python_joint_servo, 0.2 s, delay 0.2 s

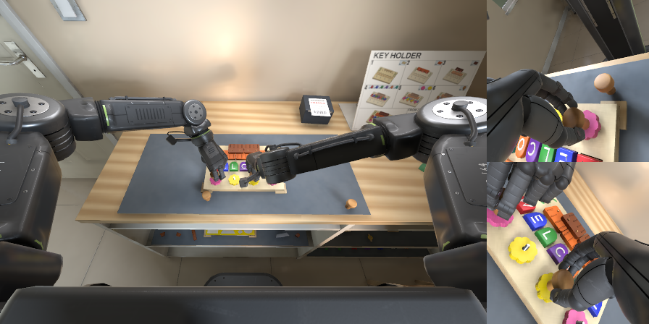R joints 89 31 -114 123 35 -66 91, 444 -33 67, 0 -1 -100, 95 32 -1, 24, tips 13 21 105, 20 57 105, 6 57 106, -8 36 47, -18 35 43. L joints 90 32 -113 87 130 -69 -100, 445 94 67, 0 1 -100, 77 64 1, 24, tips 12 -20 105, 20 -57 106, 5 -56 105, -8 -35 48, -18 -34 43. Torso joints 731. Base. Head 0 54. Camera 128 0 571, 59 0 -81, 0 -100 0
right.servo_j([1.546, 0.546, -1.991, 2.142, 0.616, -1.152, 1.591])
right.gripper.move(0.024)
right.move_thumb(0.013, 0.021, 0.105)
right.move_index(0.020, 0.057, 0.105)
right.move_middle(0.006, 0.057, 0.106)
right.move_ring(-0.008, 0.036, 0.047)
right.move_little(-0.018, 0.035, 0.043)
left.servo_j([1.565, 0.553, -1.965, 1.515, 2.275, -1.209, -1.749])
left.gripper.move(0.024)
left.move_thumb(0.012, -0.020, 0.105)
left.move_index(0.020, -0.057, 0.106)
left.move_middle(0.005, -0.056, 0.105)
left.move_ring(-0.008, -0.035, 0.048)
left.move_little(-0.018, -0.034, 0.043)
torso.move(0.731)
base.move(0.000, 0.000, 0.000)
head.move(0.001, 0.941)

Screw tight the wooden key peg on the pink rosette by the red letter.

right.servo_j([1.839, 0.529, -2.331, 1.990, 1.110, -0.310, 0.592])
right.gripper.move(0.029)
right.move_thumb(0.013, 0.018, 0.105)
right.move_index(0.020, 0.059, 0.105)
right.move_middle(0.006, 0.059, 0.106)
left.servo_j([1.709, 0.746, -2.164, 1.842, 2.132, -0.577, -0.962])
left.gripper.move(0.031)
left.move_thumb(0.013, -0.017, 0.105)
left.move_index(0.020, -0.060, 0.106)
left.move_middle(0.005, -0.060, 0.106)
left.move_ring(-0.008, -0.034, 0.047)
base.move(0.000, 0.000, -0.001)
